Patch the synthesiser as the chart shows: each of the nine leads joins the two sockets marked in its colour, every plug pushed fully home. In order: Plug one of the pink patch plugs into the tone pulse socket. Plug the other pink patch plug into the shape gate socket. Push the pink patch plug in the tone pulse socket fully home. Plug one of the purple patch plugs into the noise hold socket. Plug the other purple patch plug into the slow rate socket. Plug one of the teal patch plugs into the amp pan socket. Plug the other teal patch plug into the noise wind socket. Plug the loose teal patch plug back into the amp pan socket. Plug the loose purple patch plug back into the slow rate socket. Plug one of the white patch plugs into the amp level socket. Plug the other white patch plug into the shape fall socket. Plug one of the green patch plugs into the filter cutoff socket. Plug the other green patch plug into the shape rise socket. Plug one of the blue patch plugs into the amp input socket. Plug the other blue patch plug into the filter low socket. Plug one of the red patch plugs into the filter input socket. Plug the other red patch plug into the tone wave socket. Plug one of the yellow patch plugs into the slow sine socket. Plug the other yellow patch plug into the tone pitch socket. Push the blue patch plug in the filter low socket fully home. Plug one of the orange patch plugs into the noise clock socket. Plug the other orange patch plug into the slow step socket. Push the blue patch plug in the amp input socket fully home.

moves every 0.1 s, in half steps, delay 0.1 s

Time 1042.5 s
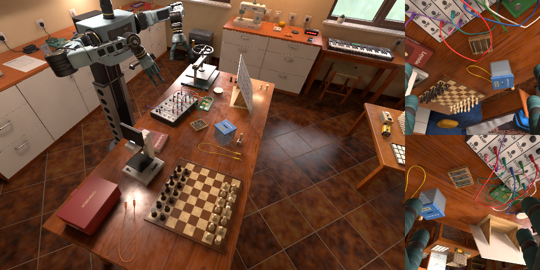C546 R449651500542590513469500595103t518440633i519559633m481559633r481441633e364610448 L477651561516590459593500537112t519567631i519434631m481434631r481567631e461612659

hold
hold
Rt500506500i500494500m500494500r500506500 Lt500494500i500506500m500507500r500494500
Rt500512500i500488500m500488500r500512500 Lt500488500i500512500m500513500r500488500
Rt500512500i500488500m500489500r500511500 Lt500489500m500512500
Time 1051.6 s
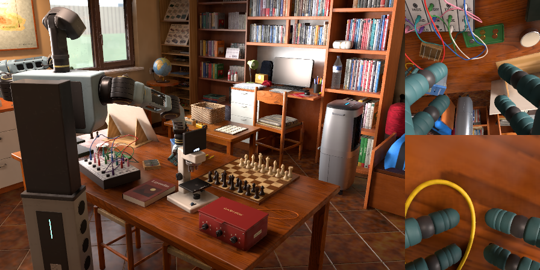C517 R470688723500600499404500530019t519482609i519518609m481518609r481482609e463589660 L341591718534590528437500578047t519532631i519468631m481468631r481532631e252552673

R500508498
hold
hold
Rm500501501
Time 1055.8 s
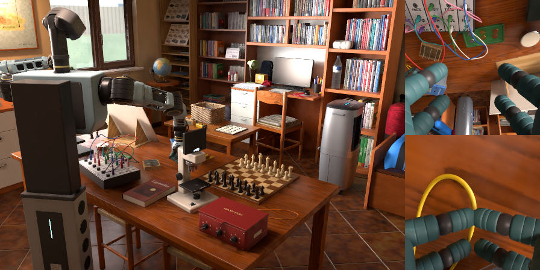C517 R470682723500600500404500530000t519496610i519507609m481510617r481490617e467585659 L341591718534590528437500578047t519532631i519468631m481468631r481532631e253552673

Rm500505504r500495504
Rm500505504r500495504
Rm500505504r500495504
Rm500505504r500495504
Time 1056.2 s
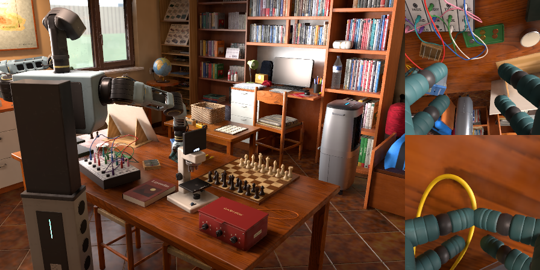C517 R470682723500600500404500530000t519496610i519507609m481516622r481484622e467585659 L341591718534590528437500578047t519532631i519468631m481468631r481532631e253552673

Rm500505504r500495504
Rm500505503r500495503
Rm500505503r500495503
Rm500505503r500495503
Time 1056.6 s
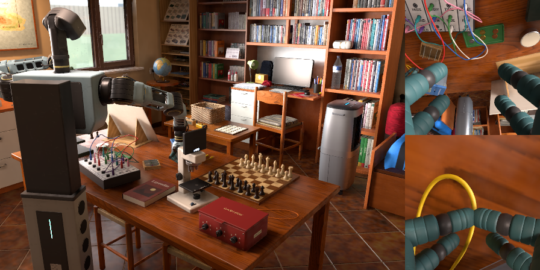C517 R470682723500600500404500530000t519496610i519507609m481522627r481478627e467585659 L341591718534590528437500578047t519532631i519468631m481468631r481532631e253552673

Rm500493502r500507502
Rm500493502r500507502
Rm500492501r500508501
Rm500491500r500509500
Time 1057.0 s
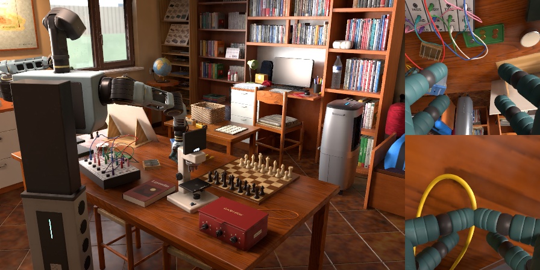C517 R470682723500600500404500530000t519496610i519507609m481520630r481480630e467585659 L341591718534590528437500578047t519532631i519468631m481468631r481532631e253552673

Rm500490499r500510499
Rm500489499r500511499
Rm500490498r500510498
hold
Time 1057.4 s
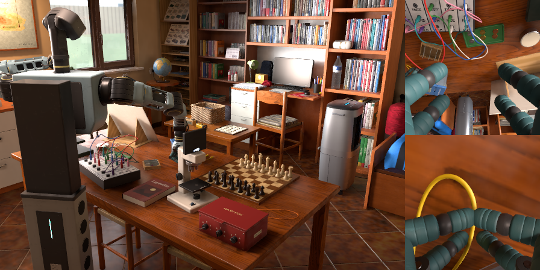C517 R470682723500600500404500530000t519496610i519507609m481510629r481490629e467585659 L341591718534590528437500578047t519532631i519468631m481468631r481532631e253552673

hold
hold
R506470506
R515440515
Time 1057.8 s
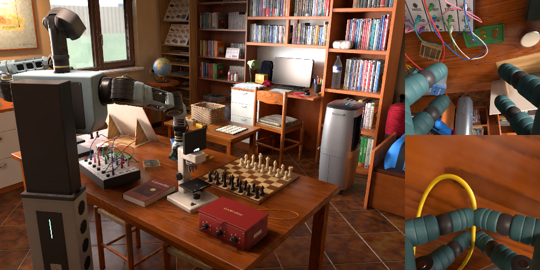C517 R470682723500600500404500529000t519496610i519507609m481507629r481493629e467585659 L341591718534590528437500578047t519532631i519468631m481468631r481532631e253552673

R525410527
R533396533502502500500
R538388542506500498500e510452506
R544386548512500496500e510450506
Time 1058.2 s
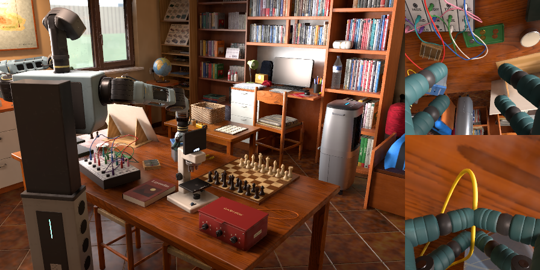C517 R475668728500600501405500530000t519496610i519507609m481507629r481493629e469579659 L341591718534590528437500578047t519532631i519468631m481468631r481532631e253552673

R548386552520500493500
R550386552528500491500
R550386552534500489500
R548386550537500487500
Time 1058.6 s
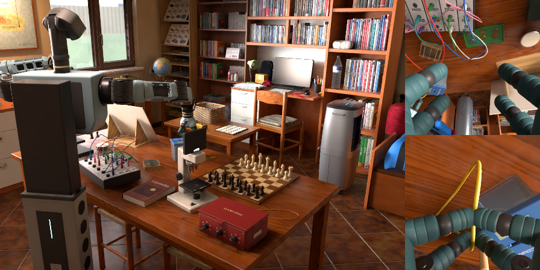C517 R483649738504599513405500530000t519496610i519507609m481506629r481493629e472571658 L341591718534590528437500578047t519532631i519468631m481468631r481532631e253552673

R546384548541500488500
R540382544541500488500
R531376533539500488500e530460461
R521372523534500489500e526460457
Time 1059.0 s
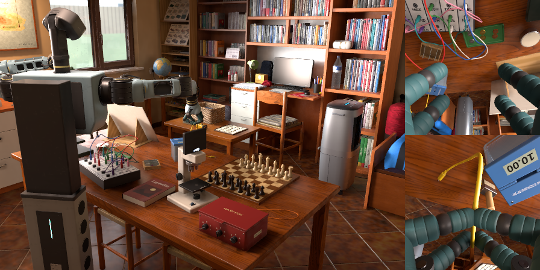C517 R491629746511593535404500530000t519496610i519507609m481506629r481493629e478565653 L342591718534590528437500578047t519532631i519468631m481468631r481532631e253552673

R512368510530500491500e524460457
R504366502528500491500e522464457
R500364498526500491500
R498364496524500493500
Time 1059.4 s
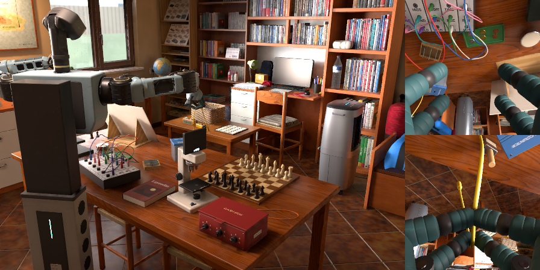C517 R493607749516585551404500530000t519496610i519507609m481507629r481493629e482558645 L342591718534590528437500578047t519532631i519468631m481468631r481532631e253552673

R498364496524500493500
R496364496524500493500
R490368496524498493500
R478376495522496493500
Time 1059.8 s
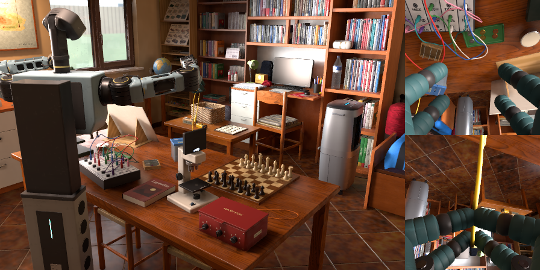C517 R493584749519576562404500530000t519496610i519507609m481507629r481493629e485553639 L342591718534590528437500578047t519532631i519468631m481468631r481532631e253552673

R450396494518490497500e500476488
R420416493514482499500
R394432492510474500500
R382440489510472500500
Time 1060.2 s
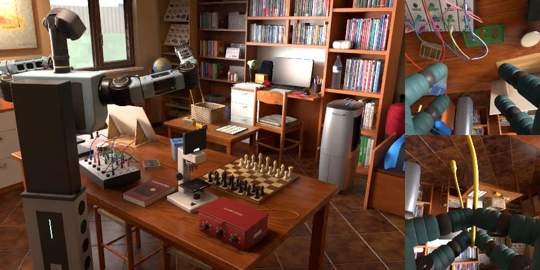C517 R484567748516568571403499523000t519496610i519507609m481507629r481493629e485550636 L342591718534590528437500578047t519532631i519468631m481468631r481532631e253552673

R376444489508470502500
R374446489508470502500
R374446491508468502500
R374448491508468502500e487476519
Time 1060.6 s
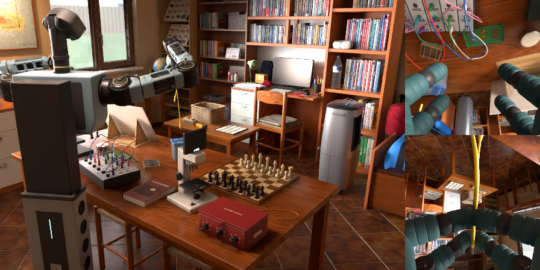C517 R464558747504565576400498507000t519496610i519507609m481507629r481493629e485548636 L342591718534590528437500578047t519532631i519468631m481468631r481532631e253552673

R374446491508468502500
R372448489508470502500
R372454489508470502500
R370460489508468502500 L500500498
